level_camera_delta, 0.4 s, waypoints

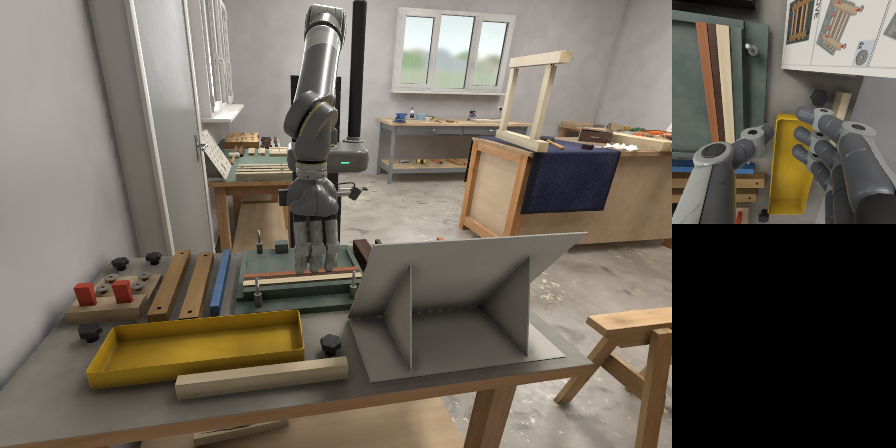R -41 344 652, 1 100 -5, 24 -6 -97, 26, tips 0 -26 176, 30 23 178, 0 23 178, -30 23 178. Base. Camera 1353, 1 37 93, 100 -3 0

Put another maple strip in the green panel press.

R502500500500500500499t500500500i500500500m500500500r500500500 B502500466
